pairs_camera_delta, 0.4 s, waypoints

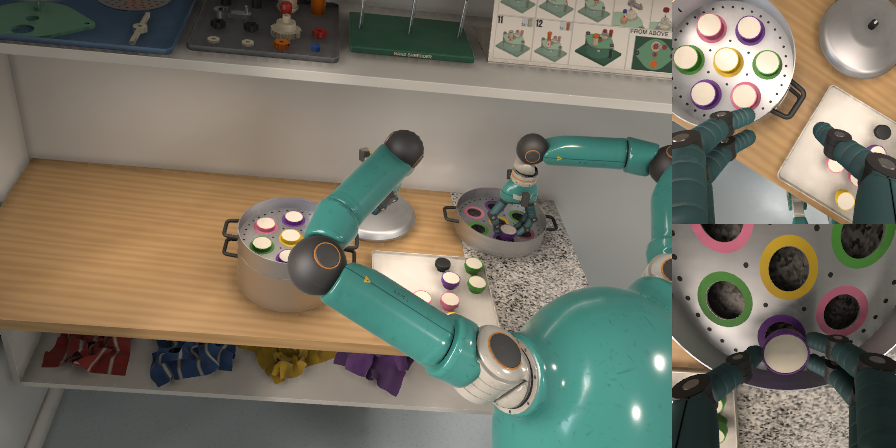R 434 11 1749, -9 79 61, 99 -2 16, 37, tips 0 -27 146, 12 27 147, -12 27 147. L 54 -23 1444, -29 47 83, 87 -22 43, 53, tips 0 36 145, 12 -34 146, -12 -34 147. Base. Camera 1097, 10 -79 -61

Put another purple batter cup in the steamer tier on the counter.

R: position x=-2 y=+1 z=+2 grip=-14 thumb thumb_x=+0 thumb_y=+7 thumb_z=-2 index index_x=+0 index_y=-6 index_z=-1 middle middle_x=+0 middle_y=-6 middle_z=-1 | L: position x=+0 y=+0 z=+0 grip=+1 thumb thumb_x=+0 thumb_y=+0 thumb_z=+0 index index_x=+0 index_y=+0 index_z=+0 middle middle_x=+0 middle_y=+0 middle_z=+0 | base forward=+0 left=+0 turn_left=+0.0
